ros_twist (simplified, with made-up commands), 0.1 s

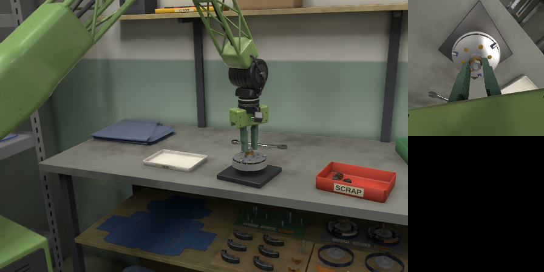R 893 -105 85, 0 0 -100, -91 42 0, 25. Base. Camera -145 -722 511, 76 58 -30, 60 -80 -4

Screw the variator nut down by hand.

twist: {linear: {x: 0.000, y: 0.000, z: 0.000}, angular: {x: 0.00, y: 0.00, z: 0.00}}
gripper: {position: 0.000}
cmd_vel: {linear: {x: 0.000, y: 0.000}, angular: {z: 0.00}}
